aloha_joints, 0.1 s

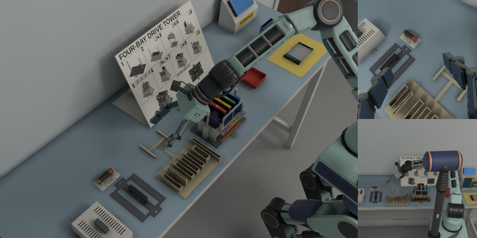R joints 1 50 72 98 105 -35 38, 466 522 175, 31 58 -75, 88 -47 0, 96. Torso joints 278. Base. Camera -147 1064 1212, 45 -46 -76, -68 -73 4
[0.018, 0.864, 1.252, 1.708, 1.832, -0.606, 0.656, 0.69, 0.278, 0.000, 0.000, 0.000]

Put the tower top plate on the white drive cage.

[-0.033, 1.029, 1.342, 1.576, 1.914, -0.648, 0.306, 0.69, 0.278, 0.000, 0.000, 0.000]
